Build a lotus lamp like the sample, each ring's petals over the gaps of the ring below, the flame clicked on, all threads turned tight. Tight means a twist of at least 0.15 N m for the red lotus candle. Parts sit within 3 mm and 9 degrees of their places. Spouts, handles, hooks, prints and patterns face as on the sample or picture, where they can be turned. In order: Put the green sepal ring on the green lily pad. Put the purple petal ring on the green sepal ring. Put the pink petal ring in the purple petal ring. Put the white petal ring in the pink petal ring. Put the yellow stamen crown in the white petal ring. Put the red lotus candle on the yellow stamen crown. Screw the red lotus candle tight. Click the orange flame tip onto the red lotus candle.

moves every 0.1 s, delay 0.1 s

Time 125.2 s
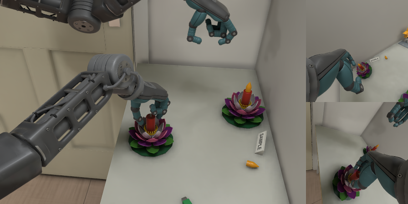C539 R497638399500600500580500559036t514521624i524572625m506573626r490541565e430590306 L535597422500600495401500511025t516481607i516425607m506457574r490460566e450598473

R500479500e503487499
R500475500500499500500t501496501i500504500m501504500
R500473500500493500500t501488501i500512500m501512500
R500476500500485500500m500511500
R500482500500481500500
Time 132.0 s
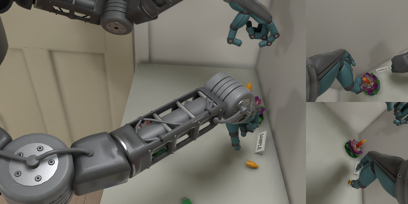C539 R557641378523596488546500589020t515523625i515571626m506544574r490541566e460589317 L560597419500600495401500511025t516481607i516425607m506457574r490460566e474598470

R514514493t500506498i500491498m500500499
R508512496499499498500t500501500i500498500m501500500
R503508498t501510498i501490498m500500499r500500499
R501505499t500499500i500502500m500500501r500500501
R500503500t500499500i499503500
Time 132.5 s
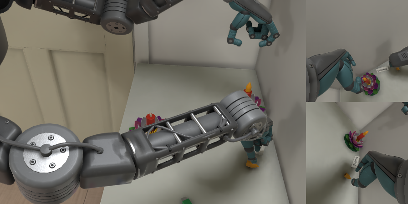C539 R563646375528595486544500590009t516529624i516563624m506544574r490541565e461591321 L560597419500600495401500511025t516481607i516425607m506457574r490460566e474598470

R500503501r500500501
hold
hold
hold
R500506500
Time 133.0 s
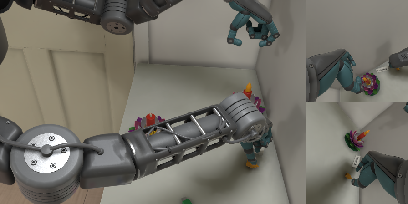C539 R563647375528595486544500590015t515526624i515568625m506544575r490541566e461591321 L560597419500600495401500511025t516481607i516425607m506457574r490460566e474598470

R499512500
R499518500500499500500
R499517500
R500514500
R500509500t500504500i500497500
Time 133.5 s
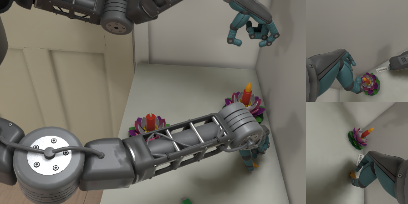C539 R563655375528595486543500590015t515526624i515568625m506544575r490541566e460595323 L560597419500600495401500511025t516481607i516425607m506457574r490460566e474598470

R500506500
R500503501t500504500i500497500
Rt500503500i500497500
Rt500503500i500497500
Rt500503500i500497500
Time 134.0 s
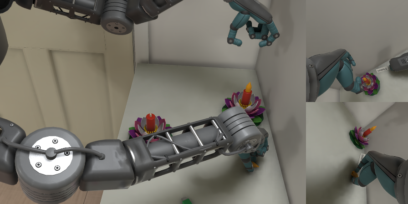C539 R563656375528595486543500590007t515531624i515563625m506544575r490541566e460595324 L560597419500600495401500511025t516481607i516425607m506457574r490460566e474598470

Rt500503500i500496500
Rt500503500
Rt500504500i500496500
R500498499t500501500i500498500
R500492499t501505498i501494498m500500498r500500498
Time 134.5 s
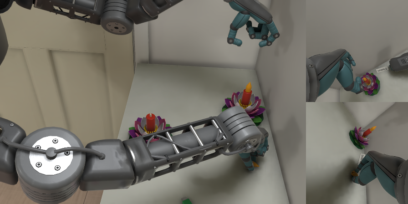C539 R563655375528595486543500590004t515533625i515561626m506544575r490541566e460595324 L560597419500600495401500511025t516481607i516425607m506457574r490460566e474598470

R494485501500504500500t501509497i502490497m500500497r500500497
R484480505500510500500t501507498i501493498m500500497r500500497e495489471
R471486507500516500500t500504499i500497499m500500497r500500497e491494464
R461495509500521500500t500505499i500496499m500500497r500500497e486508468
R456503511500525501500t501506498i501495498m500500497r500500497e483522478
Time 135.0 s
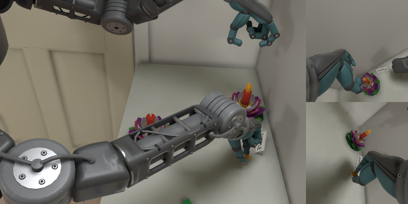C539 R553649377525595481559500580004t515533624i515561625m507544570r490541562e457594311 L560597419500600495401500511025t516481607i516425607m506457574r490460566e474598470

R453503514500528500500t501507498i501493498m500500497r500500497e486522487
R453502514500529500500t501508497i501492497m500500497r500501497
R457503511501527500500t501509497i501491497m500500497
R465507508501522500500t501510497m500500497r500501498
R477511506500514500500i501491497m500500497r500501498
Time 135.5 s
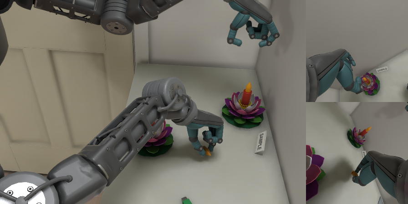C539 R531651382515595473588500547003t515534624i516560625m507544566r490542558e451603308 L560597419500600495401500511025t516481607i516425607m506457574r490460566e475598470

R488513504499508500500t501507498i501493498
R496511501t500502500i500498500m500500501r500500501
R500509500t500499500i500501500
Rt500496500i500503500m500500502
Rt500494500i500505500r500499501
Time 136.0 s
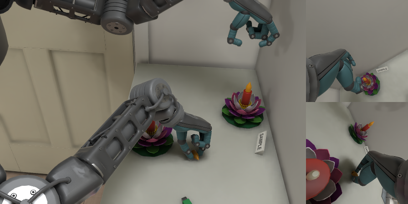C539 R528656383513595471592500540006t515532624i516561625m507544566r490542558e451606309 L560597419500600495401500511025t516481607i516425607m506457574r490460566e475598470

Rt500491500i499510500m500500502r500499504
Ri499511500r500499505
Ri499510500m500500502r500499506
Rt501497500i500506500m499500506
Rt501498501r500500503
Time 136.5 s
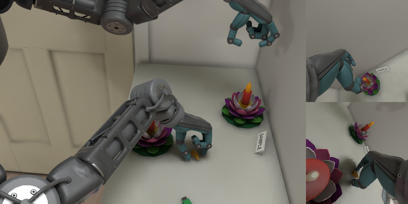C539 R528656384513595471591500540020t515524624i515574625m506544571r490540565e451606309 L560597419500600495401500511025t516481607i516425607m506457574r490460566e475598470

R499497500t501503500i501498500r500500501
R499491500t501505500i501494500m500500499r500500498
R500482500501500500500t501506499i501493500m500500497r500500497
R501474499502500501500t500505499i500494499r500500497
R502475496509500504500t499498500i499501500m500500503r500500502
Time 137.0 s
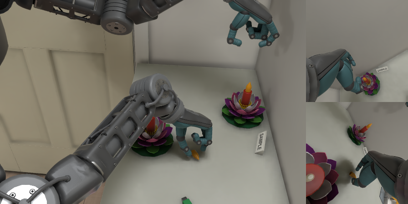C539 R527650384512595473592500540012t516529623i516568625m506544570r490540563e451604309 L560597419500600495401500511025t516481607i516425607m506457574r490460566e475598470

R504482491519500508500t500502500i500498500m500500503r500500502e492495480
R506492485527500512500t499496501i499500501m500500504r500500503
R506498483531500514500t500501500i500498500m500500501r500500501
R506501485533501514500t500497501i500500501m500500501r500500501
R506503486533501514500
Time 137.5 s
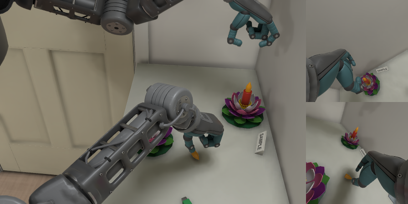C539 R529645379493599516592500540013t515528624i515568625m506543574r490540566e445605299 L560597419500600495401500511025t516481607i516425607m506457574r490460566e475598470

R506503485533501514500
R506503485533501513500t500499500i499500499
R506504487530501512500
R504505490526500510500
R503506494519500508500
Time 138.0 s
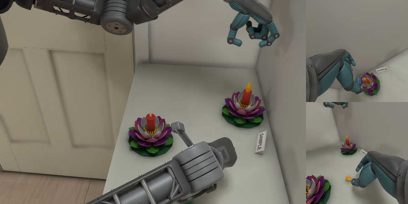C539 R532646374473571565592500539015t515525624i515568625m506543574r490540566e439614299 L560597419500600495401500511025t516481607i516425607m506457574r490460566e475598470

R502508496513500505500
R501509498507500503500
R500509499
R500506500
R500504500
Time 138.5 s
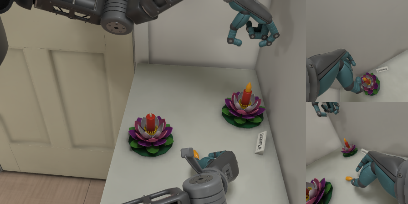C539 R532650373470564571592500539015t515525624i515568625m506543574r490540566e438617302 L560597419500600495401500511025t516481607i516425607m506457574r490460566e475598470

hold
hold
hold
R499502504
R497506509
R494510514
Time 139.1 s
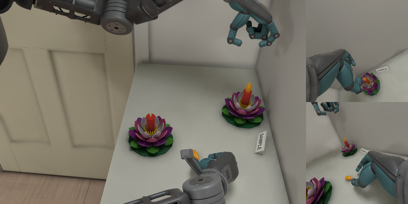C539 R532651374471564571592500539015t515525624i515568625m506543574r490540566e438618302 L560597419500600495401500511025t516481607i516425607m506457574r490460566e475598470

R493512516
R494511514
R496509510
R498505506
R498504504t500505500i500497500
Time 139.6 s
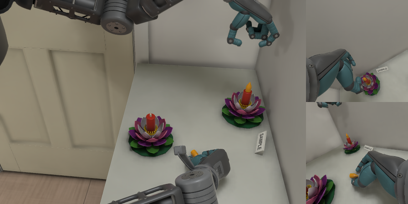C539 R529656381470564571592500539015t515525624i515568625m506543574r490540566e437621304 L560597419500600495401500511025t516481607i516425607m506457574r490460566e475598470

R499502503
R499502503t500505500i500496500
Rt499505500i500496500
Rt499504500i500496500
Rt499505500i500496500
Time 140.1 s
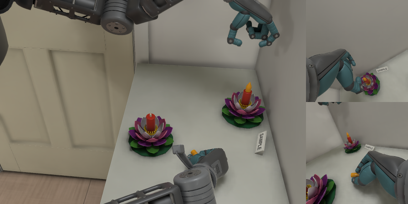C539 R529656382470564571592500539007t516532625i515564625m506543574r490540566e437621305 L560597419500600495401500511025t516481607i516425607m506457574r490460566e475598470

Rt499505500i500496501
Rt499505499i501496500
R500498500t499505498i501496498
R499492500t500515494i502486494m500500498r500500498
R499482500499500500500t501522491i503480491m500500497r500500497
